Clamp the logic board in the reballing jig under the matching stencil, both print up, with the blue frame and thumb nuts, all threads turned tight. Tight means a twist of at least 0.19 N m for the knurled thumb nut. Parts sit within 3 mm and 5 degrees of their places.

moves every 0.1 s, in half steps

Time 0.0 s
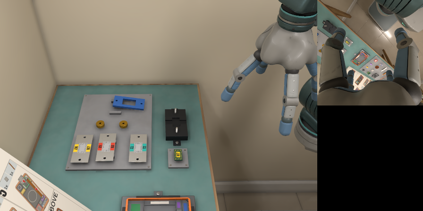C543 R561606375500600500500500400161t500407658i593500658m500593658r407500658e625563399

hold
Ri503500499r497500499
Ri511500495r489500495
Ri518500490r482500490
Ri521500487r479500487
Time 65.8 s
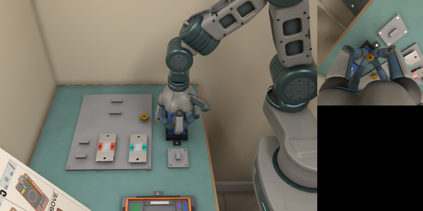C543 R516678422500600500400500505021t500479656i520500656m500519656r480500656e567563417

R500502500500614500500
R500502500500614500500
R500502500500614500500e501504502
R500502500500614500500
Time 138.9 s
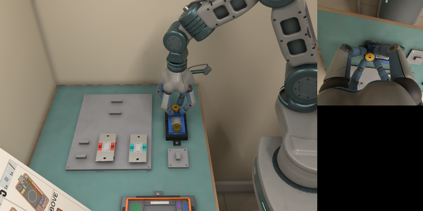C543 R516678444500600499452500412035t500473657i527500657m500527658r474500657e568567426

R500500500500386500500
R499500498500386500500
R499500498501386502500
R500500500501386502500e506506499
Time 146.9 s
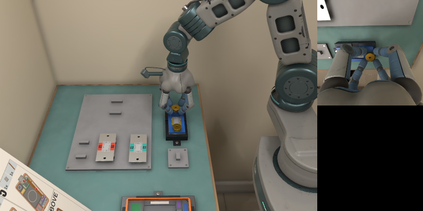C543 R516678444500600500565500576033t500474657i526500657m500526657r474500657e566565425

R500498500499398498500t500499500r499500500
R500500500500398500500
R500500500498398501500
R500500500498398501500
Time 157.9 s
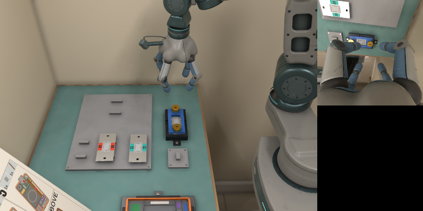C543 R516651444500600500562500578075t500453657i547500657m500547657r453500657e579560421

hold
hold
hold
hold
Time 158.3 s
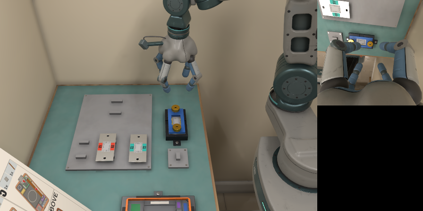C543 R516651444500600500562500578075t500453657i547500657m500547657r453500657e579560421

hold
hold
hold
hold
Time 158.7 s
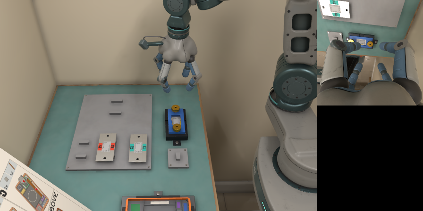C543 R516651444500600500562500578075t500453657i547500657m500547657r453500657e579560421

done
